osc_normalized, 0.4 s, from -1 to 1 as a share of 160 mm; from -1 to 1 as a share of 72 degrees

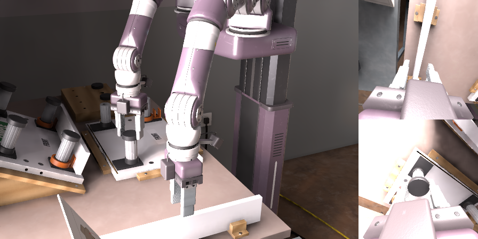R 422 158 120, -1 -1 -100, 71 -71 0, 50. L 429 540 114, 0 0 -100, 0 -100 0, 43. Base. Camera 772 1274 671, -38 -83 -40, -91 41 1

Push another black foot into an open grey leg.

[0.001, 0.002, -0.002, -0.001, 0.003, 0.000, -0.55, 0.002, 0.001, -0.001, 0.000, 0.000, 0.000, 0.07, 0.000, 0.000, 0.000]
